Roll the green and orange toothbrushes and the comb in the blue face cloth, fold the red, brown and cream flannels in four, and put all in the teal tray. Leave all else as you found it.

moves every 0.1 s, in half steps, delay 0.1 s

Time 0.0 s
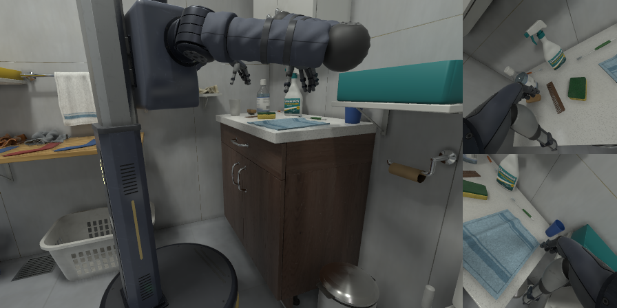C515 R561501463500600500581500559096t515488623i521606624m504606625r487607622l472604602e559482375 L513490570500600500419500441096t515512623i521394624m504394625r487393622l472396602e426480574

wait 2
B502500497
B505500494
B506500492
B507500490
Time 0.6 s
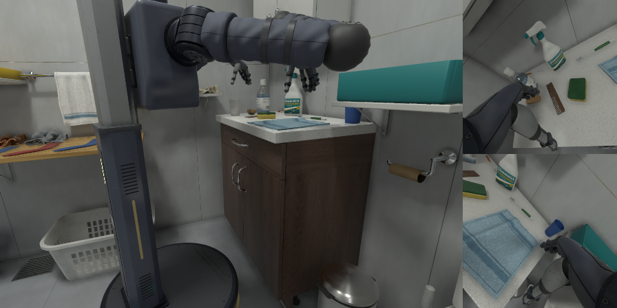C515 R562501463500600500581500558096t515488623i521606624m504606625r487607622l472604602e559482375 L516489569500600500419500442096t515512623i521394624m504394625r487393622l472396602e429480575

B509500489
B510500488
B510500488
B509500488
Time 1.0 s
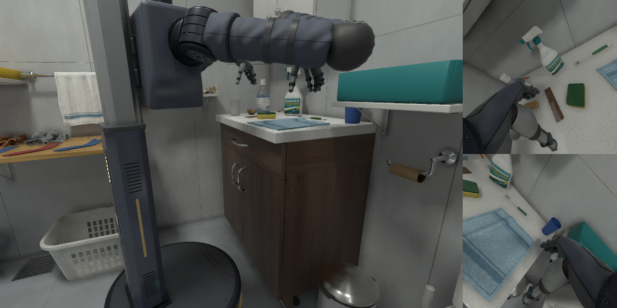C515 R566501461500600500584500555096t515488623i521606624m504606625r487607622l472604602e561482373 L525490569500600500417500445096t515512623i521394624m504394625r487393622l472396602e437480578

B508500489
B507500491
B506500493
B504500496
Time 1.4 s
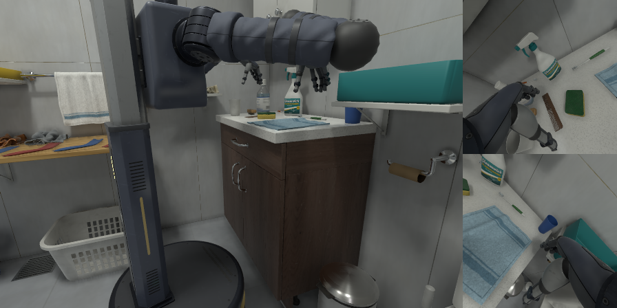C515 R569501459500600500585500553096t515488623i521606624m504606625r487607622l472604602e561482371 L530490568500600500415500447096t515512623i521394624m504394625r487393622l472396602e444480580

hold
B500500500
B500500499
B501500499
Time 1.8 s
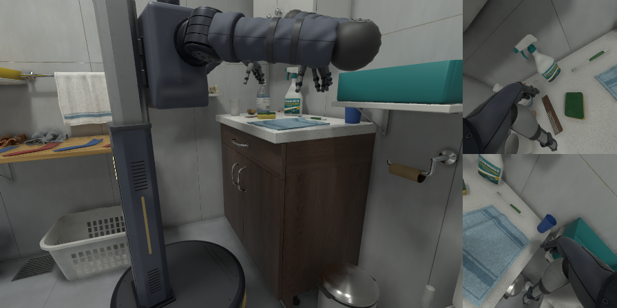C515 R570501458500600500585500552096t515488623i521606624m504606625r487607622l472604602e561482371 L532490568500600500415500447096t515512623i521394624m504394625r487393622l472396602e445480580

B502500498
B502500498
B502500497
B503500497
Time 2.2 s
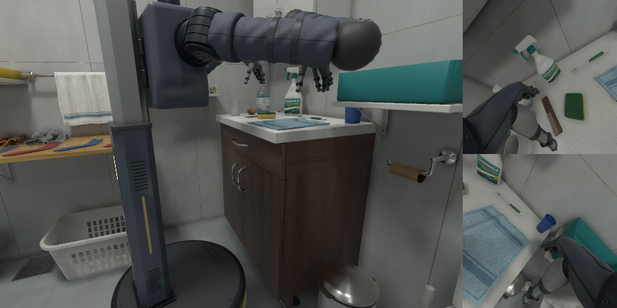C515 R571502458500600500586500552096t515488623i521606624m504606625r487607622l472604602e562482370 L533490568500600500415500448096t515512623i521394624m504394625r487393622l472396602e446480580

B503500496
B503500495
B504500495
B504500495
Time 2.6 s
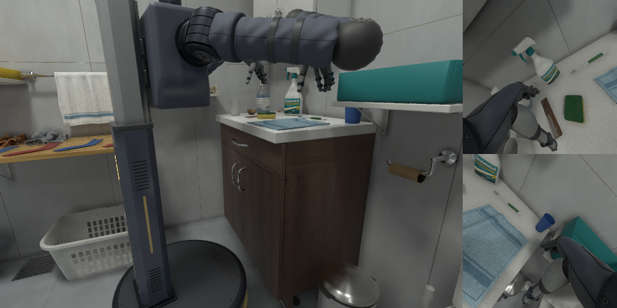C515 R572501457500600500586500551096t515488623i521606624m504606625r487607622l472604602e562482369 L536490567500600500414500449096t515512623i521394624m504394625r487393622l472396602e449480581

B504500495
B505500494
B505500494
B505500494
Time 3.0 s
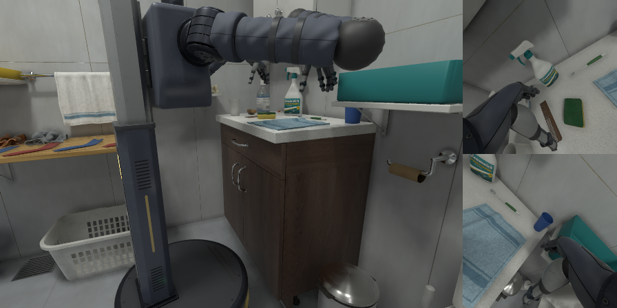C515 R574501456500600500587500549096t515488623i521606624m504606625r487607622l472604602e562482368 L539489567500600500413500450096t515512623i521394624m504394625r487393622l472396602e453480582

B505500494
B505500493
B505500493
Rr499502499 B506500493
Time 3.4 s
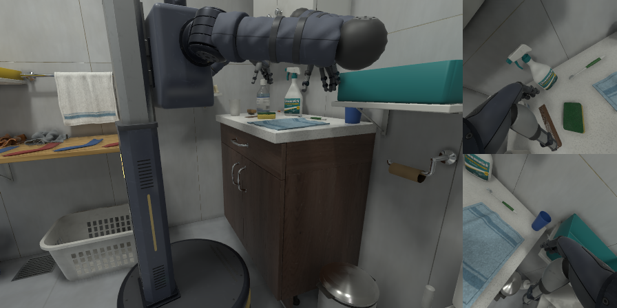C515 R576501454500600500588500547096t515488623i521606624m504606625r488605622l472604602e563482367 L544489566500600500412500452096t515512623i521394624m504394625r487393622l472396602e458480583

B506500493
Rr499503499 B505500493
B505500494
Rr499503499 B505500494
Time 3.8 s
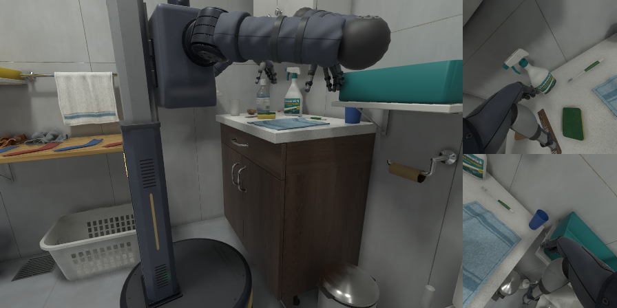C515 R578501453500600500589500546096t515488623i521606624m505606625r488606622l472604602e563482366 L548490565500600500411500454096t515512623i521394624m504394625r487393622l472396602e463480584

B505500494
B505500494
Rm498503499r499504499 B505500494
B504500494
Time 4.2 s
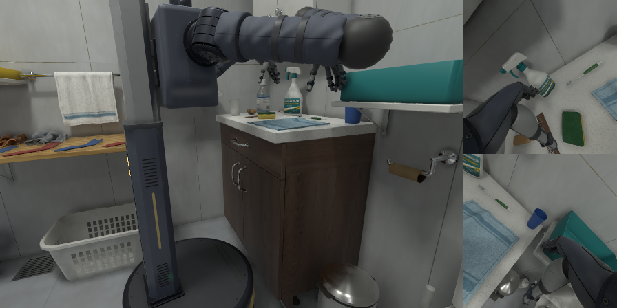C515 R579501452500600500590500545096t515488623i521606624m506603626r488605622l472604602e564482365 L553489564500600500410500456096t515512623i521394624m504394625r487393622l472396602e467480584

Rm497505499r499505499 B504500495
Rm496506499 B504500495
Rm495507498r498506498 B504500496
Rm495508498 B503500496
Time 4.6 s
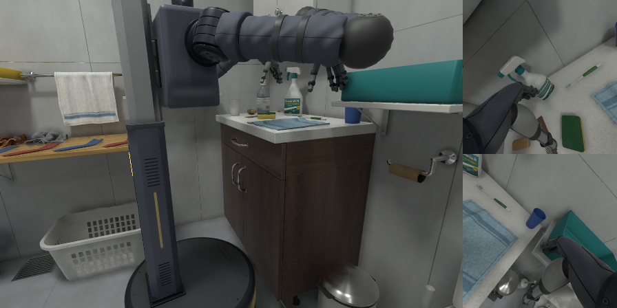C515 R580501451501600499589499545096t515488623i521606624m507602627r488605623l472604602e564482364 L555489564500600500410500457096t515512623i521394624m504394625r487393622l472396602e471480585

Rm494509497 B503500496
Rr498507497 B503500496
Rm493510496r498508497
Rm493511496r497509497 B501500498
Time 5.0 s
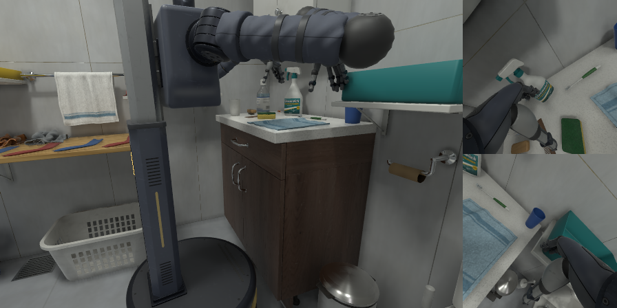C515 R580501451501600499589499545096t515488623i521606624m507602627r488604622l472604602e564482364 L557489563500600500409500458096t515512623i521394624m504394625r487393622l472396602e473480585

Rm492512496
Rm492513496r497509497 B501500499
Rm491513495r497509497
Rm491514495
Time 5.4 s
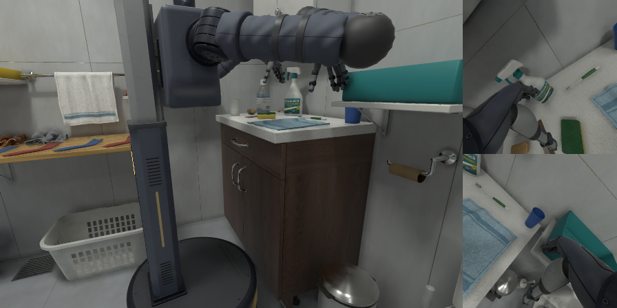C515 R580501450502600499589499545096t515488623i521606624m507603626r488605622l472604602e564482363 L558489563500600500409500458096t515512623i521394624m504394625r487393622l472396602e474480585

Rm490514495r497510496
Rm489515495
Rm489515494
Rm488515494
Rm488516494r498510496
Rm488516494r498510496
hold
Rm488517493
R508506499500500500500t500504501i500496501m494503497r500500498l500497502 Lt500495501i500504501m500505500r500505500l500503502
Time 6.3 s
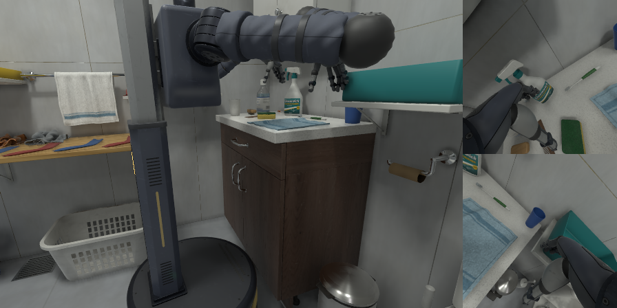C515 R580501450501600499589499545096t515488623i521606624m505604626r487606622l472604602e564482363 L558489563501600500409500458096t515512623i521394624m504394625r487393622l472396602e474480585

R504506505t500511501i500488501m498491499r501490500l500491505 L510506503502500501500t500489501i500512501m500512500r500512500l500509505
R501502513t500511501i500487501m501487501r502487500 L507508507503502500500t500488501i500513501m500512500r500512500
R486500527t500513500i500489500m502486501r501486501l501491504 L502512518504502498500t500487500i500511500m500512500r500512500l501509504
R472500542500502503500t500512500i500489500m501487501r500487500l501490503 L496514526506504499500t500488500i500511500m500512500r500512500l501510503
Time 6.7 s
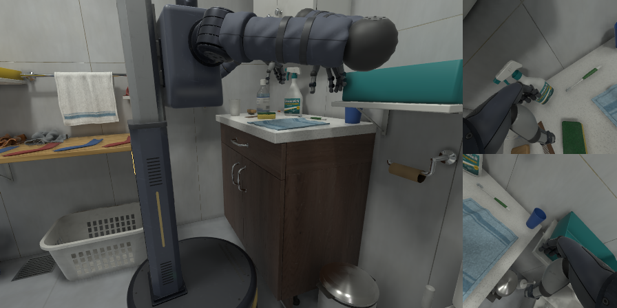C515 R579502453501600499589499545077t515500624i521592626m504593625r488594621l472595607e566483367 L559491565501600502409501459076t515499624i521408626m504407625r488407622l472405607e472481586

R476504557t500512500i500489500m500488500r500488500l500490502 L496516529506504499500t500488500i500511500m500512500r500512500l500510502
R486506567t500512500i500489500m500489500r500488500l500491501 L502516528505502496500t500487500i500511500m500512500r500512500l500512501
R499508570t500506500i500499500m500499500r500494500l500495500 L504516525504502498500t500489500i500511500m500512500r500512500l500512500
R506508573t501518498i500493499m500496499r500495500l500495500 L502512524504502498500t500490500i500512500m500512500r500512500l500512500
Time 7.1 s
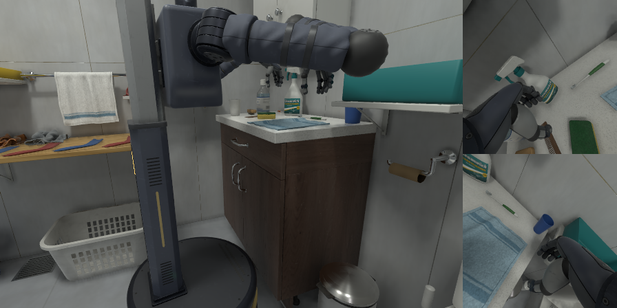C515 R576504469501600499589500545051t515515624i521581626m504581626r487579622l473582609e572485384 L559495572502600506408504462043t515482624i521424626m504424625r488424622l473422609e468482587

R508510575502502501500t500499500i500499500m500499500 L502510524t500492500i500506500m500505500r500505500l500505500
R508510575t501512498i500490499m500493499e513498568 L501512523503500500500t500498500i500505500m500504500r500504500l500504500
R511508574t499495500i500500501m500498500 L501512523504500498500t500497500i500502500
R511508574t500497500i500501500 L502512524504502498500t500494499i500506499m500503499
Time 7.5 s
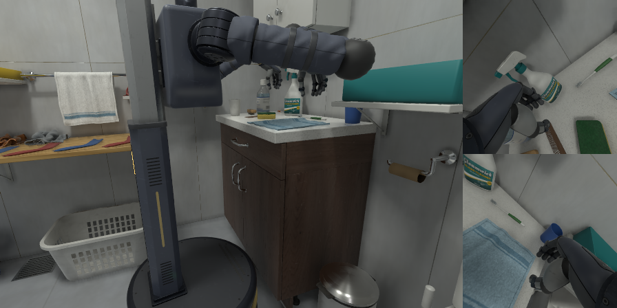C515 R577505484500600499590500544036t516523623i521574625m504576625r488577622l472580609e575485400 L559497576503600508408506462032t515477625i521430626m504430625r488429622l473428609e466483587

R511510574i500503500 L502510524t500499500i500501500m500501500
R512510573t500497501 L504512522501502498500t499500500i500499500
R516512571502500501500 L505512524504502498500t500502500
R523516568 L504514525504500498500
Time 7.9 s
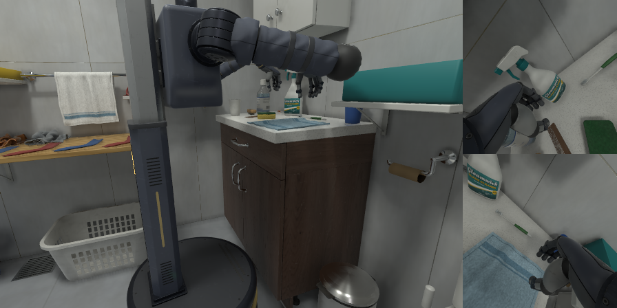C515 R580508500499600499590501544045t515517624i521577625m504577625r488577622l472580609e575486414 L560500582504599510407508464029t515475624i521431625m504431625r488430622l473428609e464484587

R530522564 L505516528506500499500
R537524558 L505516528506502499500
R539526555 L507516527506502499500
R541528556 L507516527506502499500
